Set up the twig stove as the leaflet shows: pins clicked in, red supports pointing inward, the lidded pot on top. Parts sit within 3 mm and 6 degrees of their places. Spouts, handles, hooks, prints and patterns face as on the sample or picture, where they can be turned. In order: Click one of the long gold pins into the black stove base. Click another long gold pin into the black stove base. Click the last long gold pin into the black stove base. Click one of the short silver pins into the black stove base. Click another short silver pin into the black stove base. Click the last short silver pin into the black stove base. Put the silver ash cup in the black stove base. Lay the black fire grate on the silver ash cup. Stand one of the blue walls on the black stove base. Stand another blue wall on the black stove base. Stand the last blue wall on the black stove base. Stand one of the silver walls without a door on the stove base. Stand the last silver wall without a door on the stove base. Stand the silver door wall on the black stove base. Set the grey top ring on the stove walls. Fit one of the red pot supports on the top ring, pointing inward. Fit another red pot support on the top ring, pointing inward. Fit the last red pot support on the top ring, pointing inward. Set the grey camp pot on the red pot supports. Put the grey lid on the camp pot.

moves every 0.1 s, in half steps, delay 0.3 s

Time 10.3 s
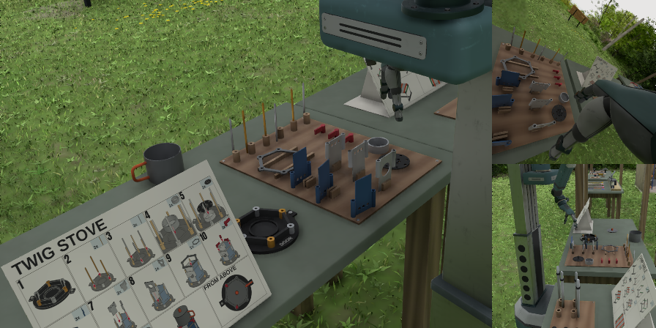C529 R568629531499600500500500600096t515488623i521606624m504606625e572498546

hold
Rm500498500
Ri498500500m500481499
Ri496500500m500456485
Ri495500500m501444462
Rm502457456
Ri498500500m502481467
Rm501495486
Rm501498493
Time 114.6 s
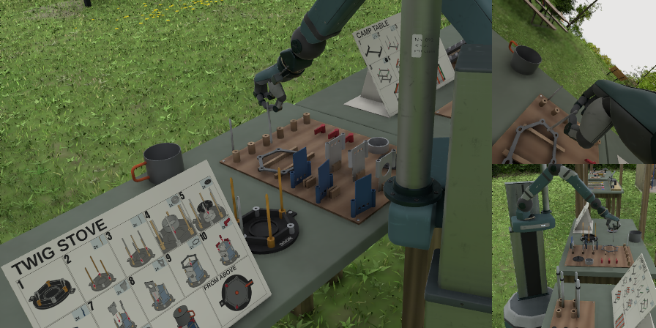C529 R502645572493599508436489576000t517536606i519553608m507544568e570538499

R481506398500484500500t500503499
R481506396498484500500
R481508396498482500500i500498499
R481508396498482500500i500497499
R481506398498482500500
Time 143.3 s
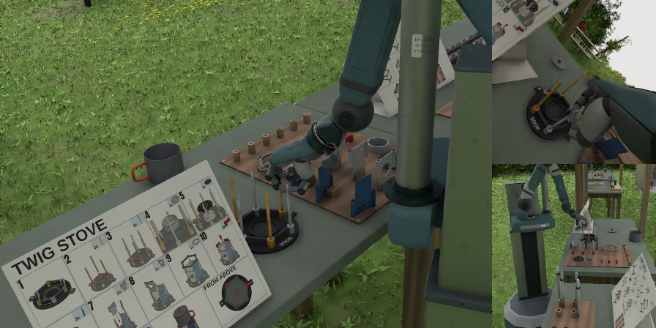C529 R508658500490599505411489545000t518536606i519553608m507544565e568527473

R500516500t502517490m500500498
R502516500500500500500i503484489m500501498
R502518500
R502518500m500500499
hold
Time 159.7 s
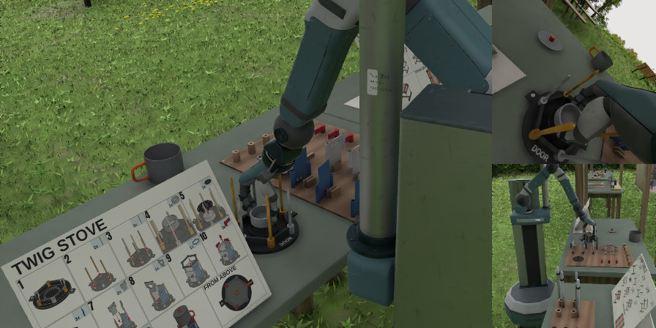C529 R494671503507599493429510569048t517514624i521577626m504577625e546540457

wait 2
R500504500
R498510500500500502500
R498516500
R500520498500502502500
R500522500
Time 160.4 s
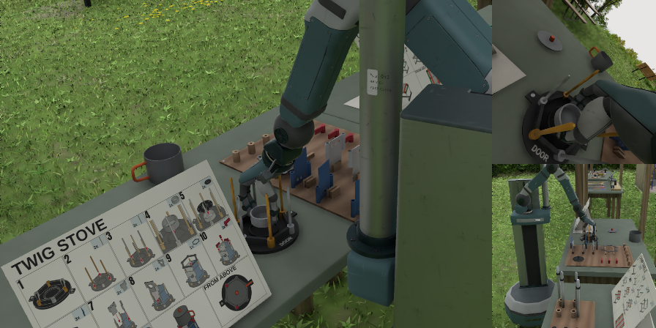C529 R494671503507599493429510569048t516514624i522576625m504577625e546540457

R500518500
R500512500
R500508500
hold
hold
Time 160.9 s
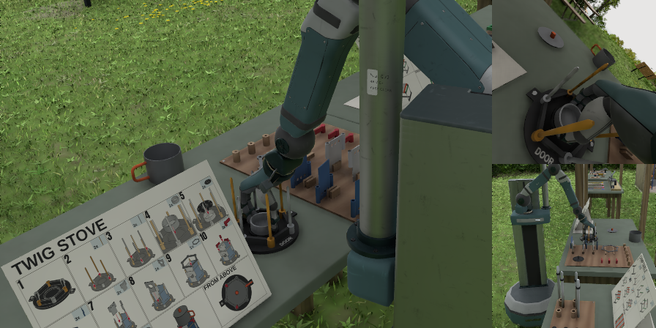C529 R494676503506600494429509570048t516514624i522576625m504576625e544544459

Rt501517498i499491499m500495500
Rt500506500i500497500m500499500
Rt500499500i500501500m500501500
Rt500497500i500503500m500504500
R500506498t500497500i500504500m500505500
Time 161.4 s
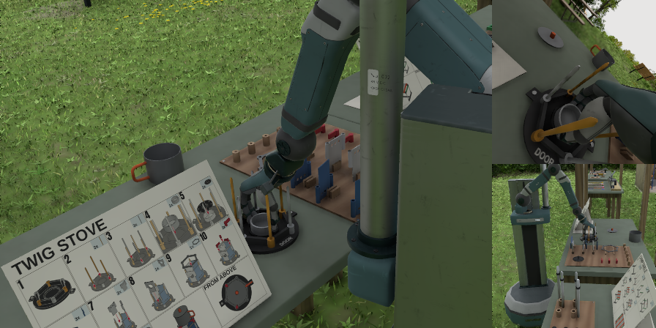C529 R494676503505600495429507570048t516513625i522576625m504576625e543544459

Ri500504500
Rt500499500m500505500
Rm500506501
Rm500507501
Rm499508501
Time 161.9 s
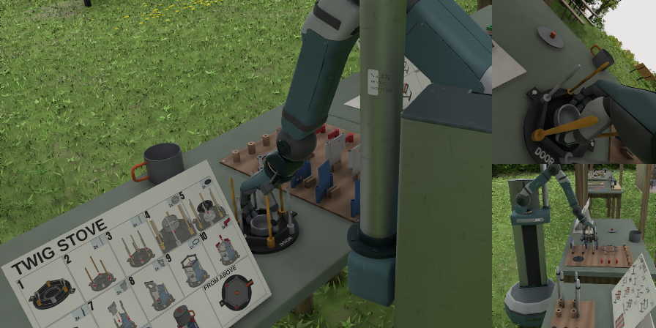C529 R494677503505600495429507570055t516509625i522580625m504577624e543544459

hold
Rm499509501
hold
Rm499510501
R498498500
R498490500m500510501
R498470500
R498446500t500501500
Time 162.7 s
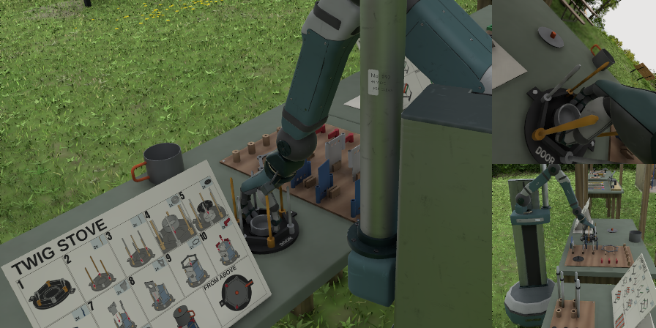C529 R494676503505600494429508570057t516509625i522581625m504580624e543544459

R500424498i500501500m500498500
R500408498t500502500m500495500
R500400500t499502500
R505402503i499501500
R523418514500506500500
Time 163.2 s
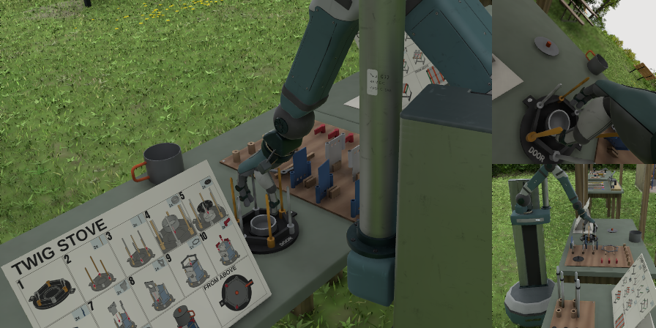C529 R494663503506600494429509570060t516509625i522581625m504587625e548537455

R544440531500512500500
R568472547500518500500
R582496558502522502500
R589510563502522502500
R591516563502522502500
